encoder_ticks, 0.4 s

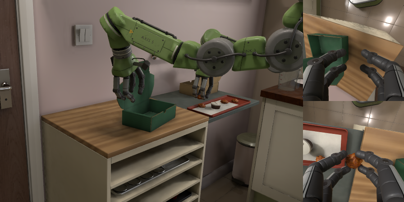R joints 14 -22 69 58 47 -126 -52, 476 -284 948, 6 3 -100, 12 99 3, 15, tips 19 -19 146, 18 11 146, -18 17 146, -18 -14 146. L joints 7 14 52 43 82 -146 -34, 583 165 1040, -2 -38 -93, 6 92 -38, 29, tips 18 23 147, 18 -23 146, -18 -22 146, -18 23 146. Torso joints 818. Base. Camera 73 1050 1327, 42 -86 -29, -89 -45 5
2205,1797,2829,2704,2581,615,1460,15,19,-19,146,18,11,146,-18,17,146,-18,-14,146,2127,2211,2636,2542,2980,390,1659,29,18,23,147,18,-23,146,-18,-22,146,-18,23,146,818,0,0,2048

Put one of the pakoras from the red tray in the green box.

2085,1870,2844,2629,2610,632,1571,0,19,-13,143,18,0,141,-18,6,142,-18,-4,142,2128,2210,2637,2543,2981,390,1659,30,18,23,147,18,-23,146,-18,-22,146,-18,23,146,818,0,0,2048
